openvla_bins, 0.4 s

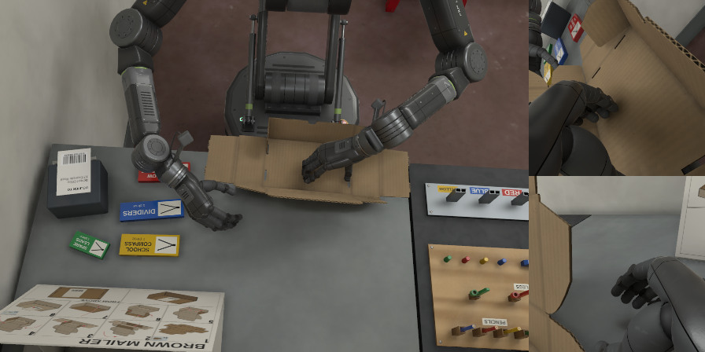R -73 67 1196, 76 19 62, 20 84 -50, 54, tips 15 12 124, 21 82 125, 4 81 126, -12 81 122, -28 84 110. L 157 -6 1275, -9 62 78, 99 12 2, 85, tips 12 3 125, 19 -97 126, 4 -96 126, -12 -98 122, -28 -97 106. Base. Camera 1920, 3 -41 -91

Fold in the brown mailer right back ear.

146 107 144 139 141 135 144 128 128 128 128 128 128 128 128 128 128 128 128 128 128 128 128 128 128 128 128 128 181 128 128 128 128 129 128 128 129 128 128 128 128 128 128 128 128 128 128
